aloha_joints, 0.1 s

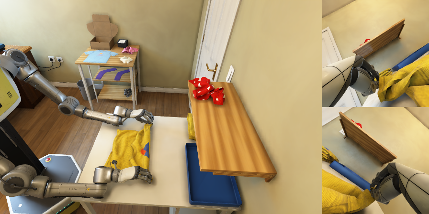R joints 41 19 -30 37 -111 -23 152, 892 -206 837, 81 -1 -59, 59 0 81, 0, tips 18 44 132, 26 60 135, 6 61 135, -11 63 132. L joints 34 0 6 48 -27 12 26, 868 195 832, 80 -14 -59, -58 10 -81, 0, tips 18 -47 131, 26 -62 136, 6 -55 132, -11 -64 132. Torso joints 742. Base. Camera 946 -632 1697, -1 76 -65, 100 4 4
[0.592, -0.002, 0.110, 0.832, -0.478, 0.218, 0.455, 0.00, 0.018, -0.047, 0.131, 0.026, -0.062, 0.136, 0.006, -0.055, 0.132, -0.011, -0.064, 0.132, 0.723, 0.340, -0.529, 0.641, -1.943, -0.406, 2.659, 0.00, 0.018, 0.044, 0.132, 0.026, 0.060, 0.135, 0.006, 0.061, 0.135, -0.011, 0.063, 0.132, 0.742, 0.000, 0.000, 0.000]

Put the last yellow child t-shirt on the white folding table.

[0.594, 0.001, 0.112, 0.826, -0.476, 0.224, 0.453, 0.33, 0.014, -0.024, 0.134, 0.025, -0.078, 0.135, 0.007, -0.072, 0.135, -0.011, -0.075, 0.131, 0.732, 0.343, -0.547, 0.618, -1.955, -0.417, 2.694, 0.34, 0.014, 0.024, 0.134, 0.025, 0.077, 0.135, 0.006, 0.075, 0.135, -0.011, 0.074, 0.131, 0.742, 0.000, 0.000, 0.000]
